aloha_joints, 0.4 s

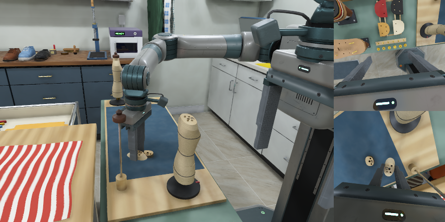R joints 89 20 -97 86 90 -83 -78, 654 -60 74, 0 0 -100, 59 81 0, 36. L joints 109 64 -84 120 -71 105 -121, 474 352 298, 0 0 -100, 0 -100 0, 128. Torso joints 673. Base. Camera 741 579 509, -25 -88 -40, -96 26 3
[1.899, 1.116, -1.472, 2.089, -1.244, 1.835, -2.116, 1.00, 1.559, 0.344, -1.695, 1.500, 1.563, -1.440, -1.357, 0.28, 0.673, 0.000, 0.000, 0.000]

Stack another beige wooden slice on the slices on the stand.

[1.900, 1.117, -1.476, 2.090, -1.246, 1.832, -2.117, 1.00, 1.730, 0.392, -1.618, 1.630, 1.718, -1.575, -0.888, 0.24, 0.673, 0.000, 0.000, 0.000]
